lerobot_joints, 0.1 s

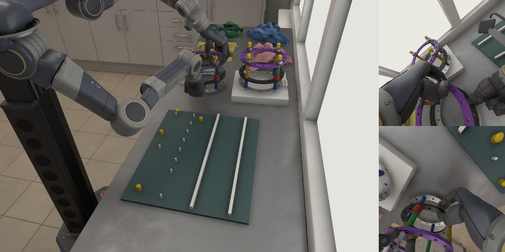R joints -4 53 -63 66 61 -63 153, 495 211 52, 12 94 -31, -3 -31 -95, 0, tips 14 39 123, 23 54 125, 6 53 126, -10 43 56, -22 42 51. L joints 56 98 -103 98 70 -47 45, 553 234 139, 0 1 -100, -99 15 0, 20, tips 16 -29 124, 24 -63 126, 6 -64 125, -10 -42 59, -22 -40 53. Torso joints 660. Base. Camera 548 -822 641, -9 78 -62, 100 8 -4
{"right_j1.pos": -4.1, "right_j2.pos": 52.9, "right_j3.pos": -63.1, "right_j4.pos": 65.8, "right_j5.pos": 60.7, "right_j6.pos": -62.7, "right_j7.pos": 152.5, "right_grip.pos": 0, "right_thumb_x.pos": 14.5, "right_thumb_y.pos": 39.2, "right_thumb_z.pos": 123.3, "right_index_x.pos": 23.0, "right_index_y.pos": 53.5, "right_index_z.pos": 125.2, "right_middle_x.pos": 6.0, "right_middle_y.pos": 52.5, "right_middle_z.pos": 125.8, "right_ring_x.pos": -10.0, "right_ring_y.pos": 43.5, "right_ring_z.pos": 55.6, "right_little_x.pos": -22.0, "right_little_y.pos": 41.7, "right_little_z.pos": 50.6, "left_j1.pos": 55.8, "left_j2.pos": 97.6, "left_j3.pos": -102.6, "left_j4.pos": 97.8, "left_j5.pos": 69.7, "left_j6.pos": -47.4, "left_j7.pos": 44.9, "left_grip.pos": 20, "left_thumb_x.pos": 15.8, "left_thumb_y.pos": -29.1, "left_thumb_z.pos": 124.1, "left_index_x.pos": 23.8, "left_index_y.pos": -63.3, "left_index_z.pos": 125.7, "left_middle_x.pos": 6.3, "left_middle_y.pos": -64.0, "left_middle_z.pos": 125.1, "left_ring_x.pos": -10.1, "left_ring_y.pos": -42.0, "left_ring_z.pos": 58.8, "left_little_x.pos": -21.9, "left_little_y.pos": -40.5, "left_little_z.pos": 53.1, "t1.pos": 660.1, "forward.pos": 0.0, "left.pos": 0.0, "turn_left.pos": 0.0}

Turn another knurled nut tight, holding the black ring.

{"right_j1.pos": -4.2, "right_j2.pos": 53.0, "right_j3.pos": -63.0, "right_j4.pos": 65.6, "right_j5.pos": 60.8, "right_j6.pos": -62.9, "right_j7.pos": 152.6, "right_grip.pos": 0, "right_thumb_x.pos": 15.7, "right_thumb_y.pos": 64.2, "right_thumb_z.pos": 112.2, "right_index_x.pos": 21.9, "right_index_y.pos": 44.6, "right_index_z.pos": 122.0, "right_middle_x.pos": 4.0, "right_middle_y.pos": 28.1, "right_middle_z.pos": 107.3, "right_ring_x.pos": -10.3, "right_ring_y.pos": 42.9, "right_ring_z.pos": 55.8, "right_little_x.pos": -21.7, "right_little_y.pos": 41.6, "right_little_z.pos": 50.5, "left_j1.pos": 58.5, "left_j2.pos": 94.4, "left_j3.pos": -100.0, "left_j4.pos": 93.0, "left_j5.pos": 86.0, "left_j6.pos": -43.2, "left_j7.pos": 12.6, "left_grip.pos": 5, "left_thumb_x.pos": 15.7, "left_thumb_y.pos": -34.8, "left_thumb_z.pos": 122.4, "left_index_x.pos": 22.9, "left_index_y.pos": -58.2, "left_index_z.pos": 124.5, "left_middle_x.pos": 6.2, "left_middle_y.pos": -61.6, "left_middle_z.pos": 124.3, "left_ring_x.pos": -10.2, "left_ring_y.pos": -42.1, "left_ring_z.pos": 58.8, "left_little_x.pos": -21.7, "left_little_y.pos": -40.5, "left_little_z.pos": 53.5, "t1.pos": 660.1, "forward.pos": 0.0, "left.pos": 0.0, "turn_left.pos": 0.0}
